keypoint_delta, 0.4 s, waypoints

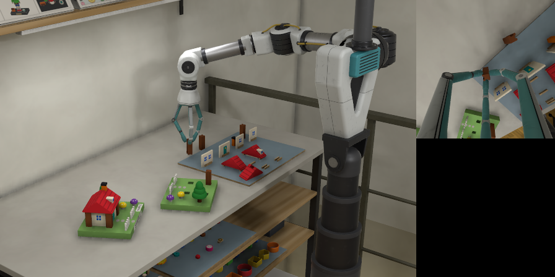R -70 921 2291, 0 100 -1, 94 0 -34, 18, tips 0 -15 199, 14 8 199, -13 8 199. Base. Camera 1001, 0 37 93, 100 0 0

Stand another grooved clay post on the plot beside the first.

R503482383515500483490500516t500503499i496498498m505496498 B500500500
